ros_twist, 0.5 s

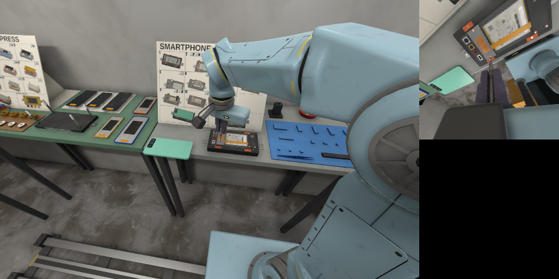R 385 214 99, 2 -1 -100, -33 -94 1, 7. Base. Head 8 46. Camera 19 196 426, 69 10 -72, 14 -99 0

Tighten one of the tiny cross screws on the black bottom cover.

twist: {linear: {x: 0.003, y: -0.005, z: 0.000}, angular: {x: 0.01, y: -0.03, z: -1.90}}
gripper: {position: 0.000}
cmd_vel: {linear: {x: 0.000, y: 0.000}, angular: {z: 0.000}}
head: {pan: 0.00, tilt: 0.00}
